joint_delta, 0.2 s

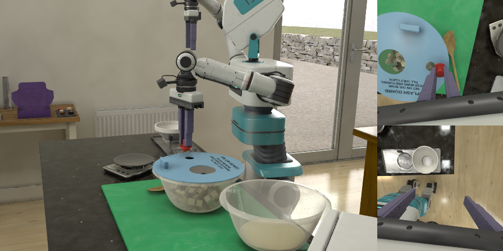R joints -7 143 51 89 149 -114 41, 300 -250 435, 0 0 -100, 0 -100 0, 128. L joints 121 72 -103 86 -82 107 38, 434 482 186, 0 0 -100, 42 -91 0, 18. Torso joints 388. Base. Camera 653 1884 590, -16 -96 -24, -99 16 1

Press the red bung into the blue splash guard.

L498495500489499498493482 B500500500
